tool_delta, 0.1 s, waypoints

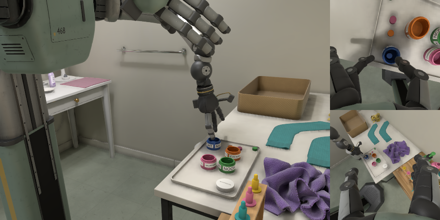R 46 28 535, 62 66 42, 48 10 -87, 126, tips 0 -75 145, 23 74 147, 0 74 147, -23 74 147. L 167 412 930, 19 98 -7, -32 -1 -95, 48, tips 0 33 145, 23 -103 129, 0 -32 146, -23 -103 129. Camera 473, -1 33 95, 100 4 0

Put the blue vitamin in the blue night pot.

R500500501 L503475500501478501516t500508500i500500500m500492500r500500500
